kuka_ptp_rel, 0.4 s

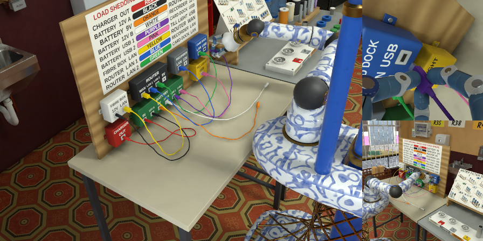R joints 91 86 100 115 72 -50 34, 597 -237 184, 81 0 -59, -59 2 -81, 11, tips 0 -11 143, 13 7 145, -13 6 145. Torso joints 556. Base. Camera -273 1089 975, 52 -61 -60, -80 -60 -8

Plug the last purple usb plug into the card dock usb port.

PTP_REL {A1 -2.82, A2 0.07, A3 -0.63, A4 -2.09, A5 -1.96, A6 -0.19, A7 0.54}
GRIP(10.9)
